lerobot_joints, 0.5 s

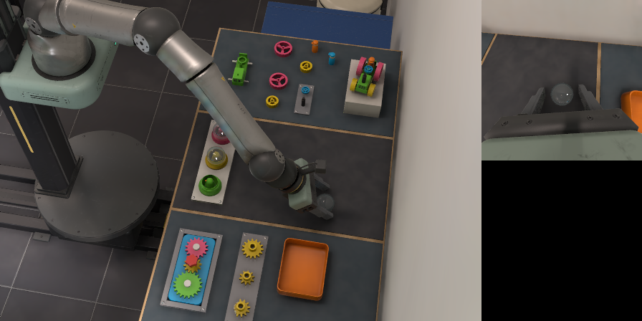R joints 23 62 -8 66 -119 -35 -85, 760 -270 20, 60 15 -78, 23 -97 0, 66. Torso joints 495. Base. Camera 758 -1122 1514, -12 52 -84, 98 19 -2
{"j1.pos": 22.9, "j2.pos": 62.2, "j3.pos": -8.2, "j4.pos": 66.5, "j5.pos": -118.9, "j6.pos": -34.6, "j7.pos": -85.3, "grip.pos": 60, "t1.pos": 494.7, "forward.pos": 0.0, "left.pos": 0.0, "turn_left.pos": 0.0}

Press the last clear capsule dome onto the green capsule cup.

{"j1.pos": 22.8, "j2.pos": 61.7, "j3.pos": -8.4, "j4.pos": 66.8, "j5.pos": -119.0, "j6.pos": -34.8, "j7.pos": -85.1, "grip.pos": 37, "t1.pos": 494.8, "forward.pos": 0.0, "left.pos": 0.0, "turn_left.pos": 0.0}
